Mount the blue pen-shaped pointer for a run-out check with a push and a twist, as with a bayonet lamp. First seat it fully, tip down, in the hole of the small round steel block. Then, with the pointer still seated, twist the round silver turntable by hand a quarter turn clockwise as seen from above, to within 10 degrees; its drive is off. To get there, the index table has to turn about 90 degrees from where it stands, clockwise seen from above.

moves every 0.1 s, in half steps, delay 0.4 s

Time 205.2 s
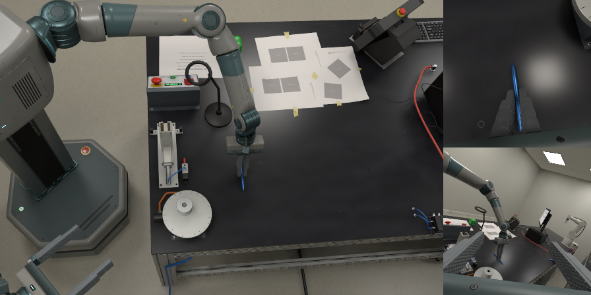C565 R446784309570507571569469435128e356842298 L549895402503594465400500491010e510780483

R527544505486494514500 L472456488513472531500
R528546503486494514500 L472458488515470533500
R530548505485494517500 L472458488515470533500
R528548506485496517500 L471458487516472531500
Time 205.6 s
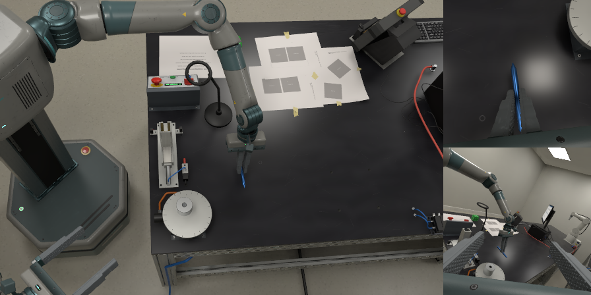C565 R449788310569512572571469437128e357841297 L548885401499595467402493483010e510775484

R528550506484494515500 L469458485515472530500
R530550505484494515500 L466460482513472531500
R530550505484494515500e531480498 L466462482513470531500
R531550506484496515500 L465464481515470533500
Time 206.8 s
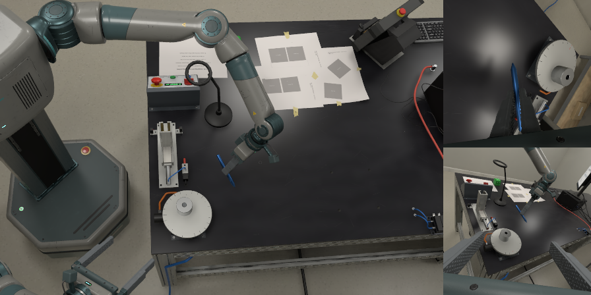C565 R466815312552549570585477453128e368832294 L532866392457588480443456430010e512769467

R525558503484496515500 L455470471515472533500
R525560503486494514500 L455470468515470533500
R525560503486494514500 L455470468513470531500
R524560502486494514500 L455472468513470531500
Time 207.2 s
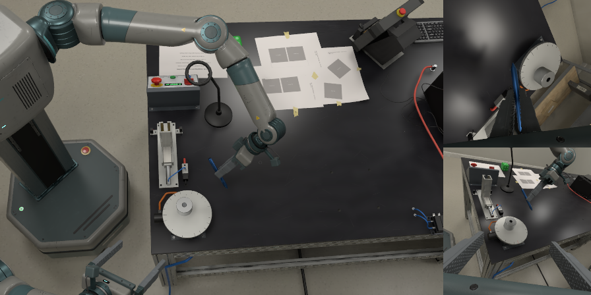C565 R471825313543560567589481459128e372826292 L525860387444580478466454418010e512770462

R523560503486496514500 L455472468513470531500
R521560502486496514500 L457474467513470531500
R518562502486496514500 L458476468513470531500
R518560502487496512500 L458480468513470531500
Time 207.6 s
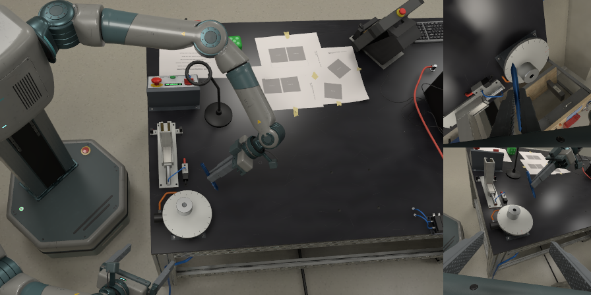C565 R477836313535569563592486464128e378823293 L517856382434570474491458410010e512772460

R518558502486496511500e542488526 L458484468513470531500
R517556500487496510500 L461488468513470531500
R516552502487496510500 L462496469513470531500
R514550500490496510500 L462506469513470531500
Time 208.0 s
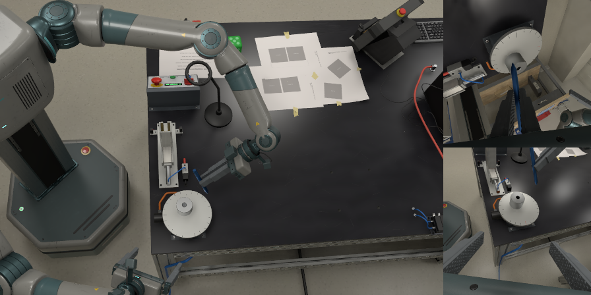C565 R481848313526577558594492468128e384821296 L510851376427559467516467407010e512774460

R511538500491498508500 L464516471513472531500
R508528500493498507500 L468520472512472530500e497534494
R506520500 L476520478509478524500
R503516500494500503500 L482514484508484517500
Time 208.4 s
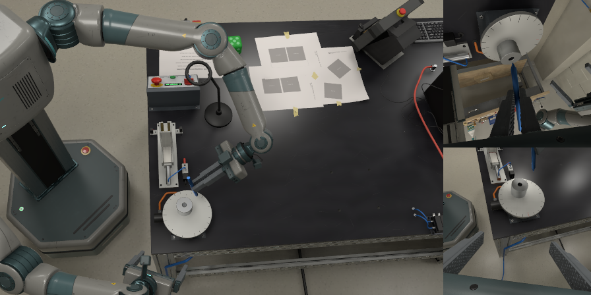C565 R485858314519583553596496471128e390819300 L504849370423548457538480410010e512776461

hold
L492500497501496504500
R497498500 L496498498500498500500
hold
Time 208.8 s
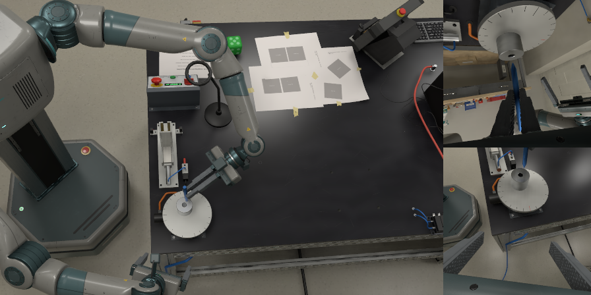C565 R487865314514586549596500473128e395817303 L498853365423537448555496416010e512781462

hold
hold
hold
R494496500
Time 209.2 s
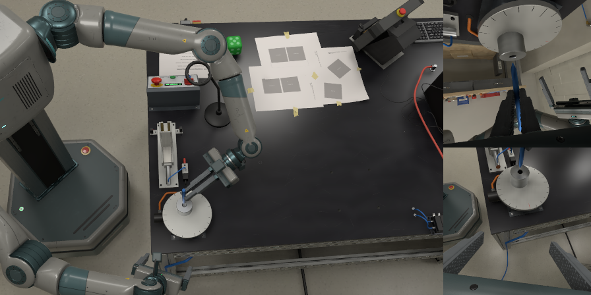C565 R487866314514587548596500473128e396817303 L497854364424535446558500419010e512783462

R493496501
hold
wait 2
L497506500
L499516499
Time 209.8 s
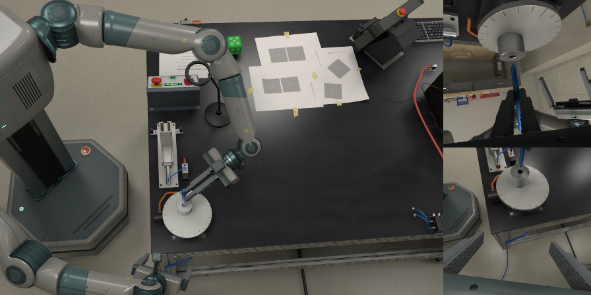C565 R487866314514587548596500473128e395817303 L497854364424535446558500419010e512783462

L497524500
L497530500
L497532500
L497532500
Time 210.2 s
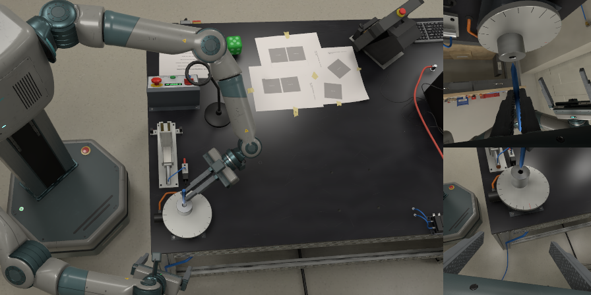C565 R487866314514587548596500473128e395817303 L497855364424535446558500419010e511783462

L496530501
L496526501
L497522500
L497518500500500500500
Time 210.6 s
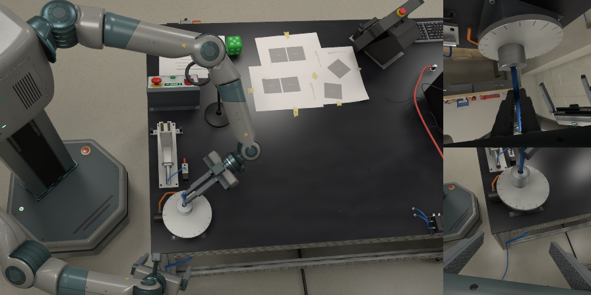C565 R487866314514587548596500473128e395817303 L498861364424535446558500419010e511787460

hold
hold
hold
L497502500500500500535
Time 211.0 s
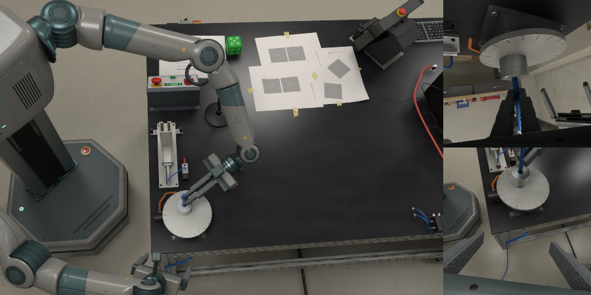C565 R487866314514587548596500473128e395817303 L498866364424535446558500419010e510791459

hold
hold
L497496500
hold
hold
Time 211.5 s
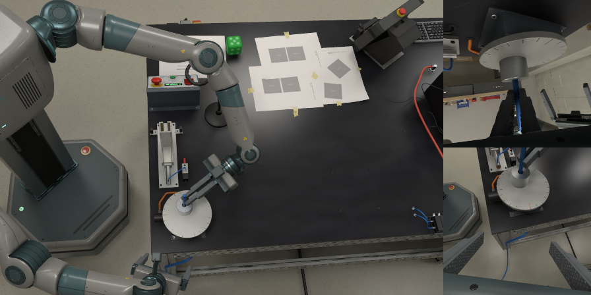C565 R487866314514587548596500473128e395817303 L498866364424535446558500419022e510792458

hold
hold
L507494507500502497503
L519490517500504494510
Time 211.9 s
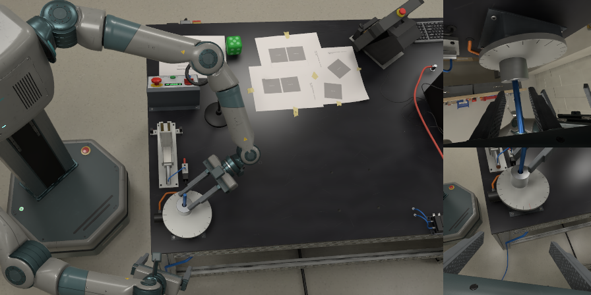C565 R487866314514587548596500473128e395817303 L498867364424535446558500418045e510792458

L536486535499508487500
L544486546498512483504
L537486550495518474500
L520490547495524469503
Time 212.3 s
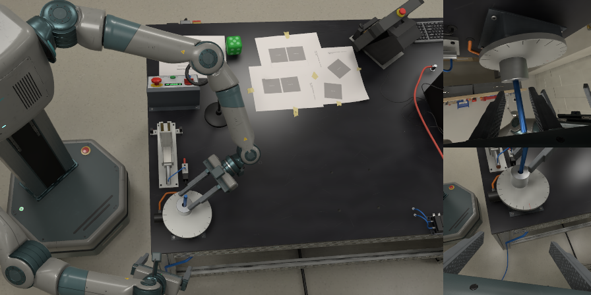C565 R487866314514587548596500473128e395817303 L498867364424535446558500418048e510792458

L505490543495526466500
L496492540494528464503e507450507
L494492537494528464500
L492494535494528464505
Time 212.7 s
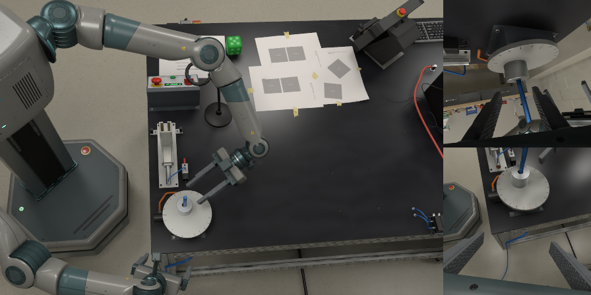C565 R487866314514587548596500473128e395817303 L505865371424542450552493415059e511789460

L492496532495526466500e502464520
L491496531495526466505e501474527
L485498525495526463500
R497496500 L484498521495526463506
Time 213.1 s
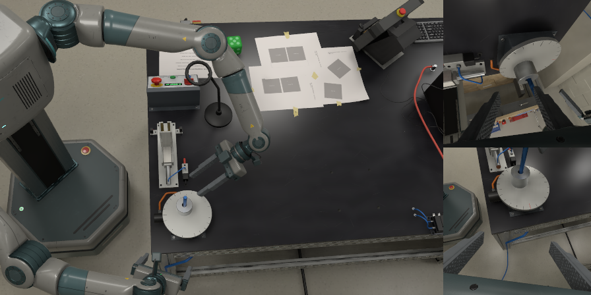C565 R487866314514587548596500473128e395817303 L506864379427556461534480408065e512779463

L481502518494528464500
L480502517495528466507e498470513
L477504514494528464500e498474513
L473506509494526464507e498482513
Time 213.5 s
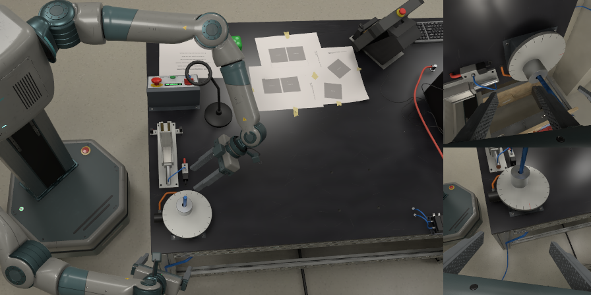C565 R487866314514587548596500473128e395817303 L505864384435570470514471405075e512773469

L472508508494526464500e498490513
L472508505495526466507e498494510
L473510501495526466500e500492497
L475510497494526464506e500490492
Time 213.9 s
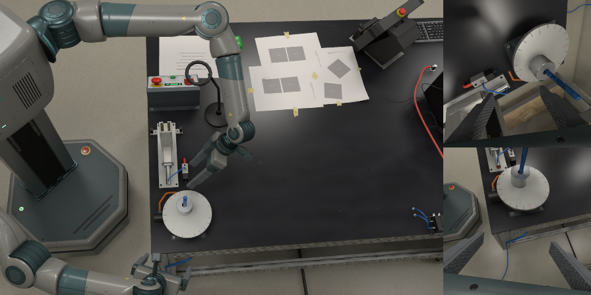C565 R487866314514587548596500473128e395817303 L502864387447582477491467406088e512766473

L475512494494526464500e500486483
R497500503 L473516492494526464505e502498484
R498502510 L476518490495526466500e503510483
R502508520496498501500 L478520485494526464505e503518477
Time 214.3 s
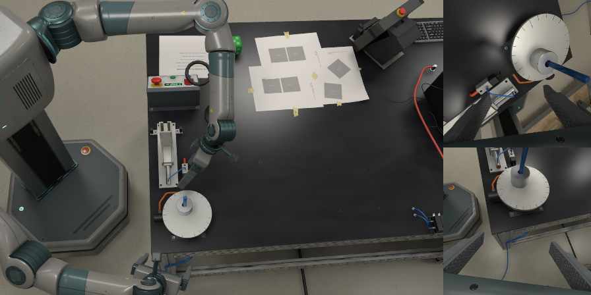C565 R487866314514587548596500473128e395818303 L497866388462591481469468410102e512764475

R508522540491498503500 L482524481494526464500e503520472
R513532560487500504500 L484526477494526464504e502516456
R518540577482500504500 L485526473494526464500
R519546587480500505500 L486528471494526464504
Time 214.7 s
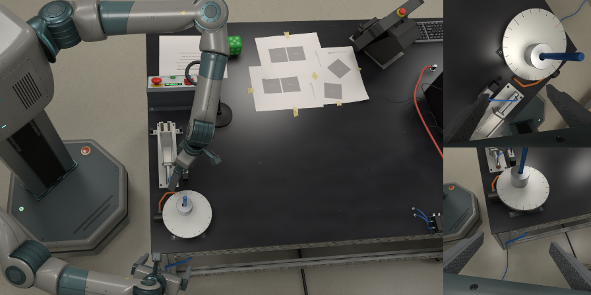C565 R487866314514587548596500473128e395817303 L493869387480596482448474418113e512762473

R521544585480500505500 L485528470494526464500
R518540577484500504500e523506536 L486528471494526467500e500540453
R513530557487500501500e525512543 L488522476495520474500e499538465
R506520538490500501500 L492514483496514482500
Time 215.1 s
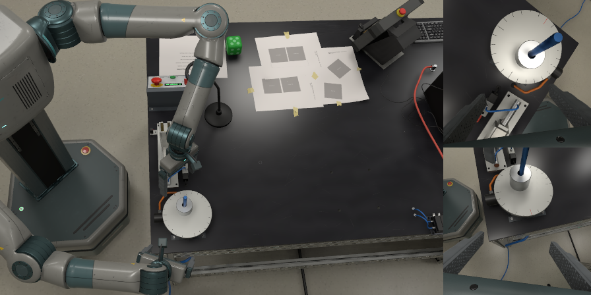C565 R490871323511590542596500473128e398820308 L491874383498598480431484429122e512765467

L493506490
R498502510
hold
hold
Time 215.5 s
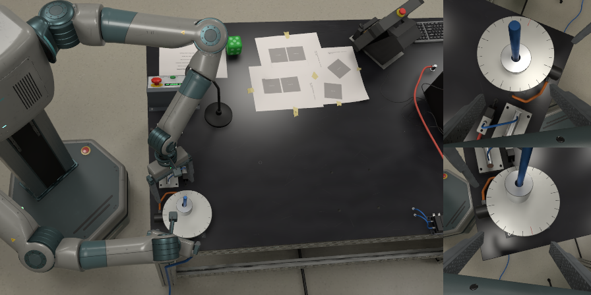C565 R494879337509594532596500473128e402823315 L489880378514596476419497441126e512771459

hold
R499502501 L500504497
R498510504 L502510496
R500520508 L504520490
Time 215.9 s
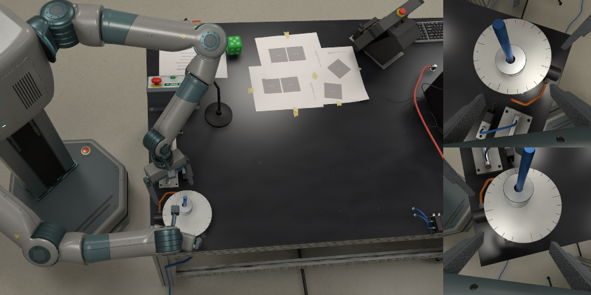C565 R494880340508595529596500473128e403824318 L488881377517595475417500444126e512773458

R503528511 L506526489
R503522514 L509522486
R502512517 L509512486499500499500
R502502520503500500500 L510502485497500497500
R501500524504500499500 L509498483496500496500
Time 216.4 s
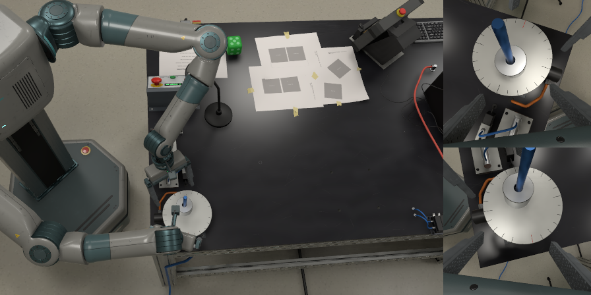C565 R494882340508595529596500473128e403825319 L489882376517595475417500444126e512774457

R502498528507500499500 L510494482494500494500
R502500534509498497500 L517494478493502493500e499500490
R500500544510498499500 L523492475493502493500
R500502552513498499500 L530490471492504491500
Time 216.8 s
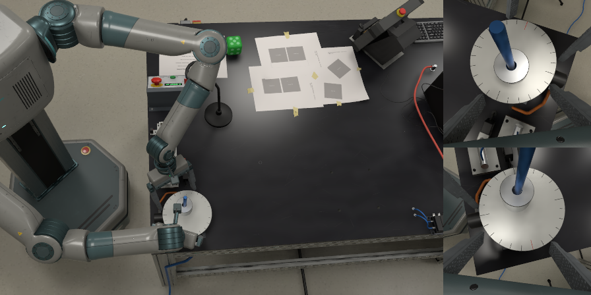C565 R496885343508595530596500473128e404826321 L491886374517595474418500443126e512776455

R499502557514500500500 L535490470492506489500
R497504561 L539490468490508487500
R494504564514504503500 L542490468490510487500
R492504563514508503500 L543490470492514486500
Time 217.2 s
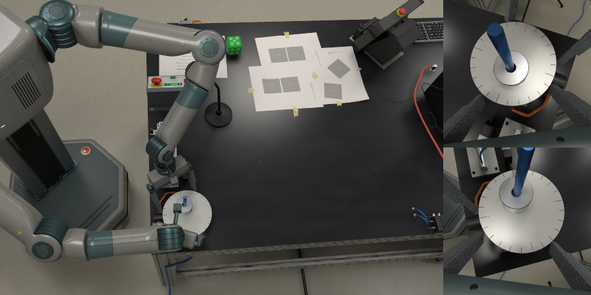C565 R496885344509595531596500472128e405826322 L491886373519595473417500444128e512776455

R490504565514512503500 L546490470492520486500
R491504566516514502500 L549490473489524486500e501506516
R490504568516516502500 L549490473489528486500e501514524
R489504566517518500500 L547490471488532487500
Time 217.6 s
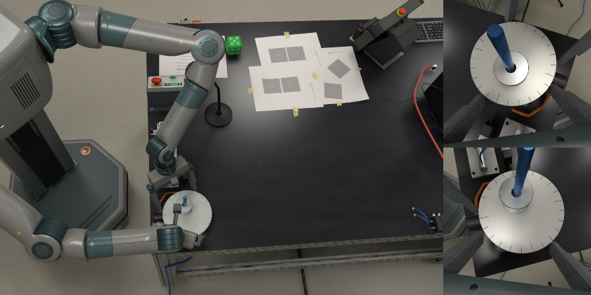C565 R496885344509594531596500472128e405826322 L491886373518595474417500444128e512776455

R490504568516522502500e478542521 L549490470488536487500
R490504568517524500500 L549490470488538487500
R491502569517524500500 L547490469486540488500e501496518
R493502571517524500500 L546488467486540488500e501504524
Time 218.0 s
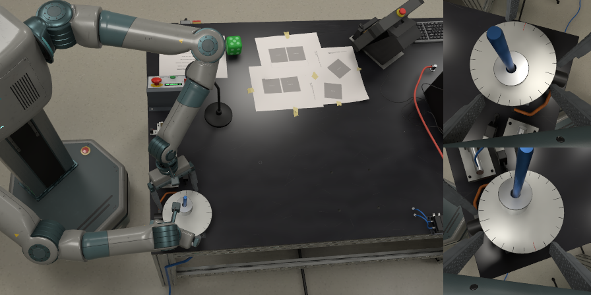C565 R494885344512595530593500463128e402829321 L492886374517595474414501449128e512776457

R496502571516526499500 L545488466485540490500e500508520
R496500571516526499500 L543488464485540490500
R498500571517526498500 L542488463485540490500e500502511
R500500569517526498500 L539488460483540491500e500506514
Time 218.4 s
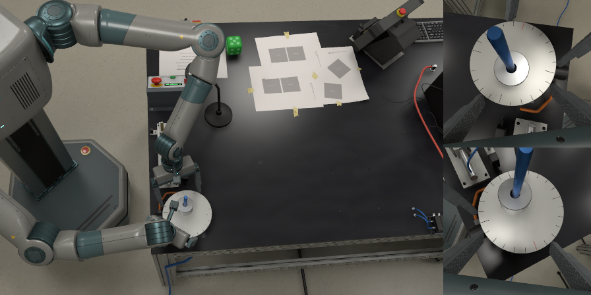C565 R492885345517595528587500450128e398833320 L494886375512595472407501463128e512775460

R501498568517526498500 L536488460483540491500e500504511
R504498568516526496500 L535488458485540493500e500500500
R504498568516526496500 L532488455485540493500e500502500
R506498567516526496500 L531488454483540494500e500508503
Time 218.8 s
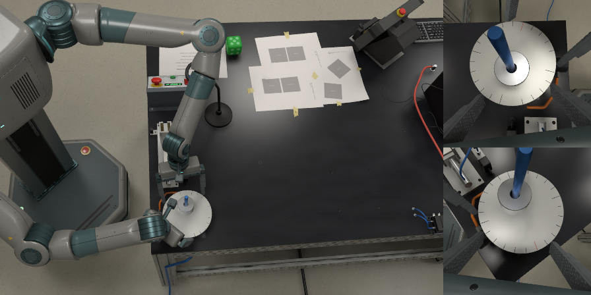C565 R490885347521595525577499437128e394838321 L497886375508595470402501478128e512775464

R508496567514526495500 L529488453483540494500e500506500
R510496565514526495500 L525488451483540494500
R511496564516526493500 L524488450482540495500
R513496563514526492500 L522488448482540495500
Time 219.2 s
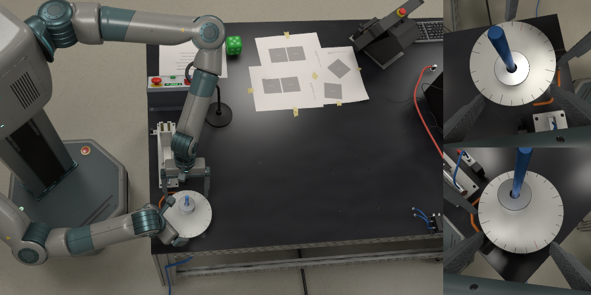C565 R488885349525594521566500425128e391841322 L499886376503595469400501494128e512775466

R514496561514526492500 L520488448482540495500
R517494558514526492500 L517488448483540497500
R519494557514526492500 L513488447483540497500
R520494556513528490500 L508490448483536497500
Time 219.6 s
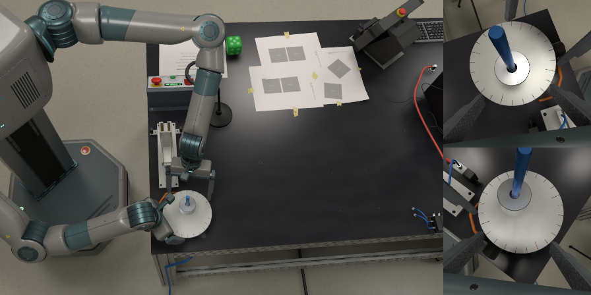C565 R487885351528595517554500416128e389845324 L502886376497595469400500510128e512774467

R521494557513530490500e499516534 L505492448484536498500
R523494553512528489500e501508518 L503492448486538500500
R524494549512526489500e503500506 L501494449486538500500
R527494546512526489500e506498503 L498496449486540500500
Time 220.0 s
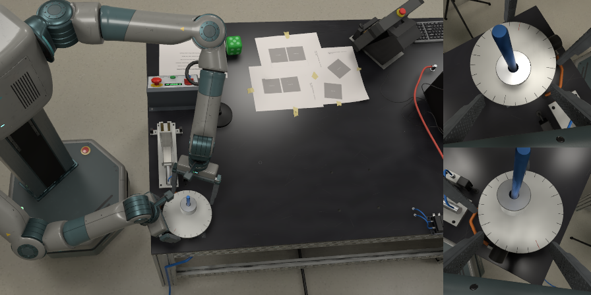C565 R486885353530594513541500409128e387848326 L505885375491595469404500528128e512774466

R527494543509526489500e507500510 L495496452486538503500
R529494542509528489500e508500511 L493498452486536503500
R529494539507528487500e508498509 L491500453489538503500
R530494537507528487500e513494505 L488500453489540503500
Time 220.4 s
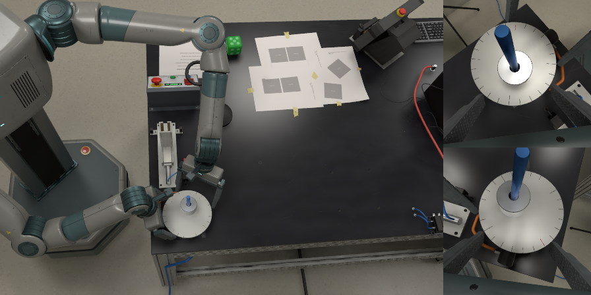C565 R485885356532594508524500403128e386848328 L507885374487595471409501542128e512775464

R532496536507528487500e514490500 L487500452490540504500
R532496533507530487500e518486502 L484502452489540505500
R532496533506532489500e521484505 L481502454489538505500
R533496532505534487500e524484508 L478504454490538507500
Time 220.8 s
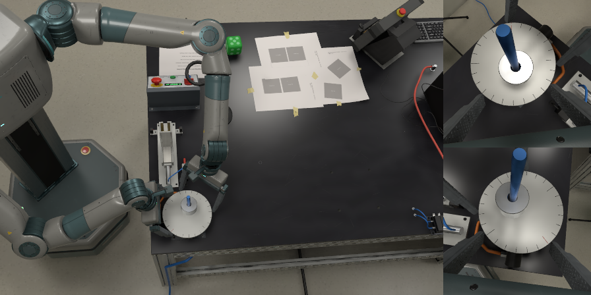C565 R484885358533594503509501400128e387847326 L509885373483595473417501556128e512777463

R530498532503528489500e525484506 L477504456491538505500
R518504527502526493500e523482503 L475504457491538505500
R509506521507522493500e518482496 L473504457494540506500
R505508520506524494500e518482499 L470504457493538507500
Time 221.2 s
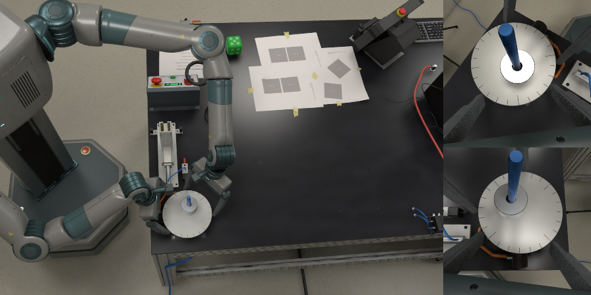C565 R485884360534594499493501400128e389844324 L512885371479595476427501569128e512779460

R504510518509524495500e517482498 L470506457494540508500
R504510518509524497500e520480500 L466506458493538507500
R502510517509526497500e523478503 L464506457494538506500
R504512516509526497495e523480503 L463508458496538507495
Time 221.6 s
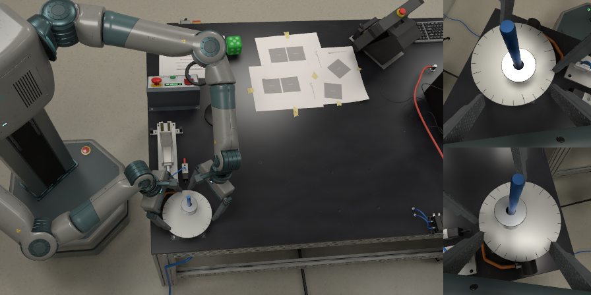C565 R489883363536593490474499403128e395839324 L513885369475595479439502580128e512781456

R504512513509522497500e518482505 L458508462497534508500
R504512510509518497500e514488506 L458508465496530510500
hold
R501512507 L455508474
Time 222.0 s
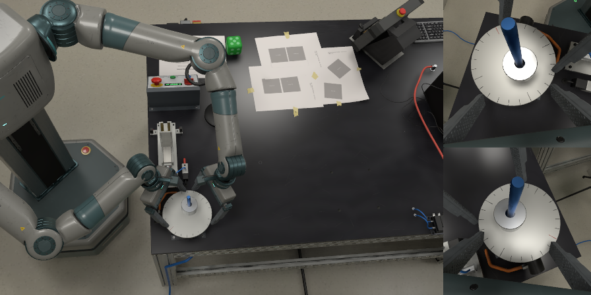C565 R490883364535592484460499409128e399834324 L515885367472594483453502588128e511783451

hold
hold
hold
hold
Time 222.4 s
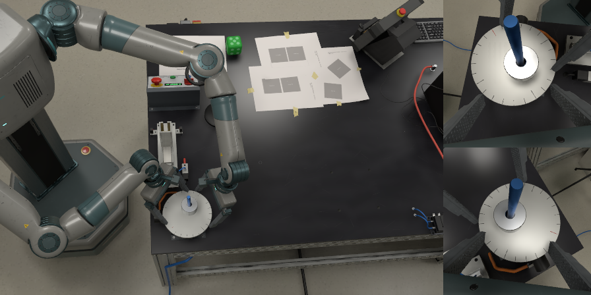C565 R490883366533592481450500413124e402830324 L516885365470594486463501593128e510785446

R496514501506498500504 L458508479497510508515
R492516500504496502500 L464506482498506507500
R482516498504496504500 L473506490501502504500
R473516504507494507500 L483504497501500501500
R463516508508494509500 L497504503503498500500
